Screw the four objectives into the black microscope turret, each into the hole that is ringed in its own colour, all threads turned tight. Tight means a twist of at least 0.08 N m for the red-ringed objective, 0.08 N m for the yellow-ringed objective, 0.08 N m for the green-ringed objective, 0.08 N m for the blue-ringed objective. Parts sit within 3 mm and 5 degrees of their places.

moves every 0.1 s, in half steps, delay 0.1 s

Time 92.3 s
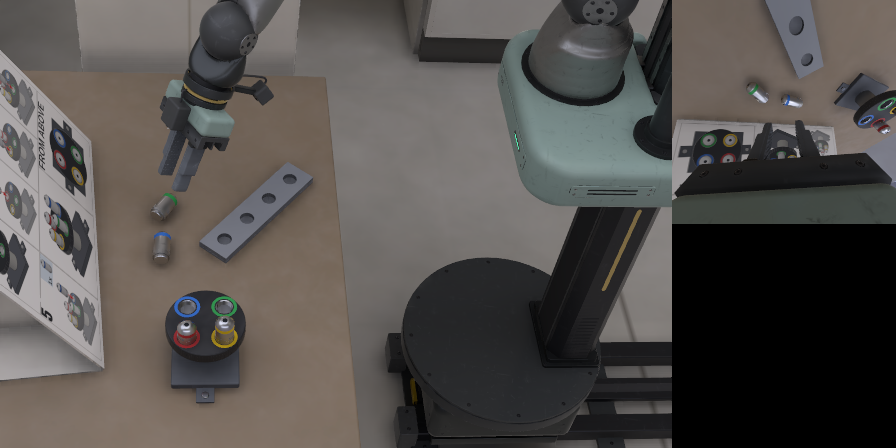C549 R474793521473589463567490426032e546696597

R485546539515434511500
R494540517508456507500
R499528504504476506500
hold
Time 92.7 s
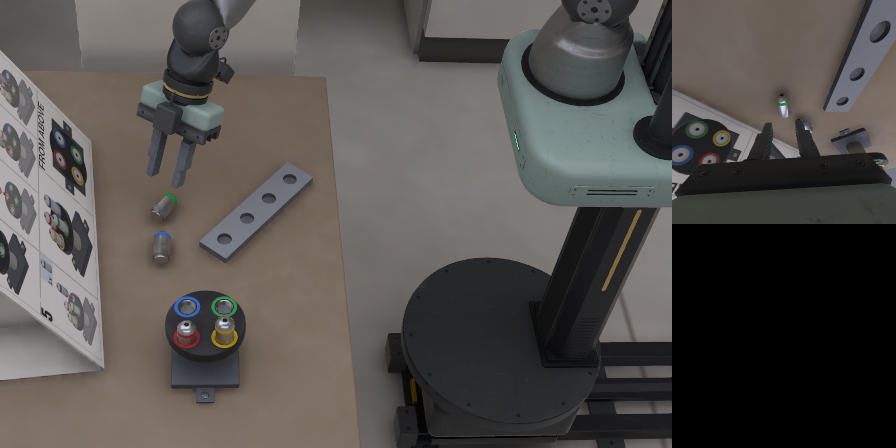C549 R472801526481590462589500455032e541708605

hold
hold
R501510498501500498510
R501520496
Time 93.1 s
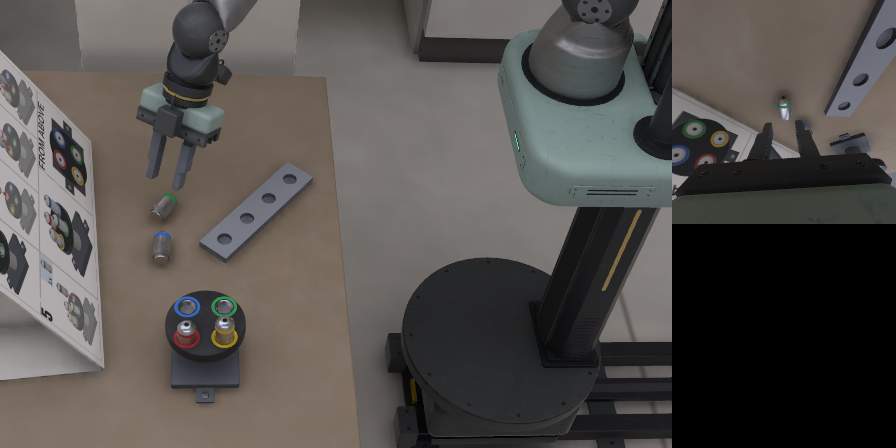C549 R472802526481591462589500455042e541709604

R500534494
R499542496e489528496
R499542496
R501534498
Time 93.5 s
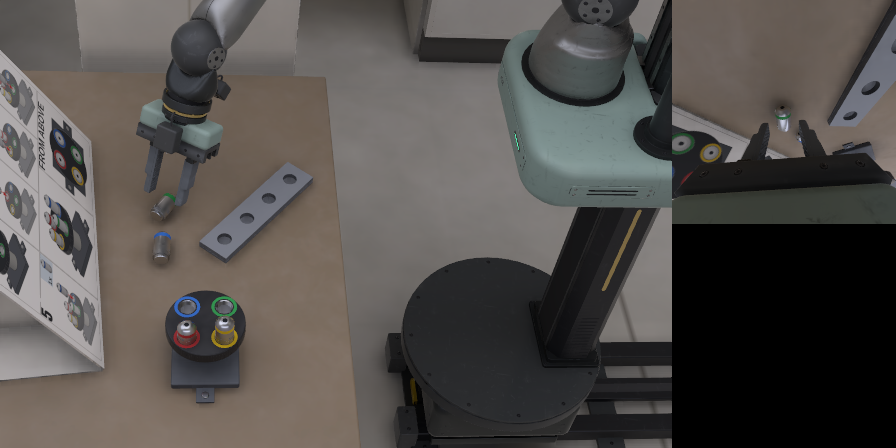C549 R472811525482591462589500455042e539714603

R500524500
R499518502
R500508500
hold
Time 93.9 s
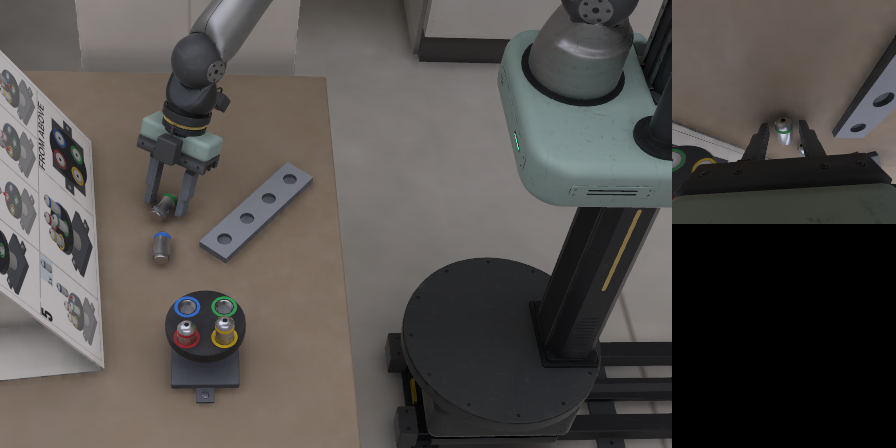C549 R472815525481591462589500455042e538716603

hold
hold
R500500500500500500472
hold
hold
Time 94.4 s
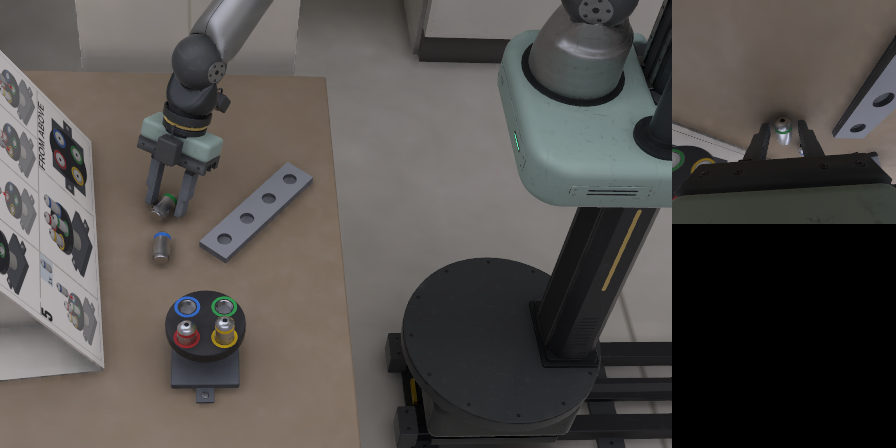C549 R472815525481591462589500455023e538716603

hold
R500498500
R500486500
R501470498501496503500
R504444493504484512500
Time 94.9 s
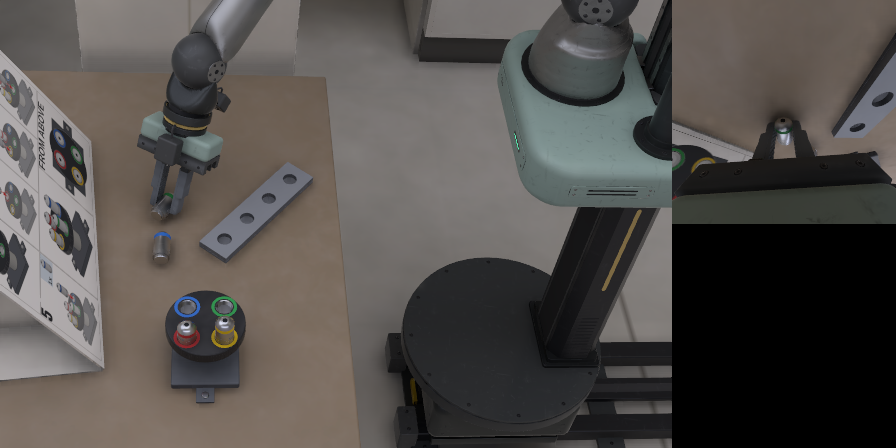C549 R472813525481591462589500455023e539714603

R509424484509472524500
R523422461515458537500
R538432437522448543500e532422454
R545442422525446544500
